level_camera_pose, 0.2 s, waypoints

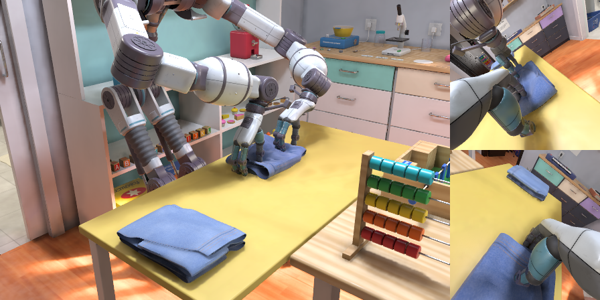R 74 609 1327, 9 99 10, -65 14 -75, 69, tips 21 13 154, 30 102 154, 6 103 154. L 215 608 1495, -10 99 -12, 65 16 74, 70, tips 21 -13 153, 30 -104 154, 6 -103 154. Base. Camera 635, -1 39 92, 100 2 0
R519652582509599510435514425069t500500500i500500500m500500500 L554652624490599488565516574070t500500500i500500500m500500500 B500500500

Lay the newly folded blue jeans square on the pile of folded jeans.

R519654582510599512435515426070t500499500m500499500 L554653624489599488565517574071t501500500i500502500
